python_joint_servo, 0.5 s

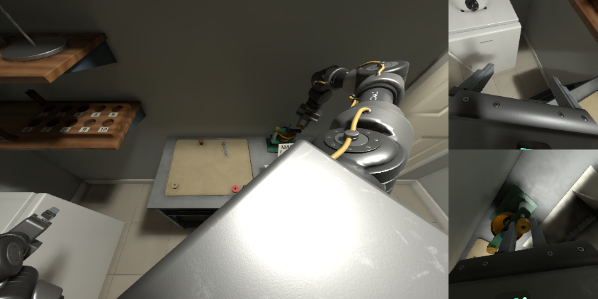R joints 63 85 -93 59 -63 13 -34, 286 -781 198, 0 1 -100, -98 -19 0, 26. L joints 12 1 11 135 -27 -103 29, 512 324 337, 69 21 -69, 29 -96 0, 110. Torso joints 943. Base. Head -41 54. Camera 106 -48 810, 45 -38 -81, -65 -76 0
right.servo_j([1.103, 1.486, -1.627, 1.023, -1.098, 0.235, -0.593])
right.gripper.move(0.026)
left.servo_j([0.208, 0.012, 0.194, 2.363, -0.467, -1.790, 0.507])
left.gripper.move(0.110)
torso.move(0.943)
base.move(0.000, 0.000, 0.000)
head.move(-0.708, 0.939)

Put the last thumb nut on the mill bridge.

right.servo_j([1.057, 1.444, -1.645, 0.947, -1.046, 0.278, -0.606])
right.gripper.move(0.014)
left.servo_j([0.208, 0.012, 0.194, 2.363, -0.467, -1.791, 0.508])
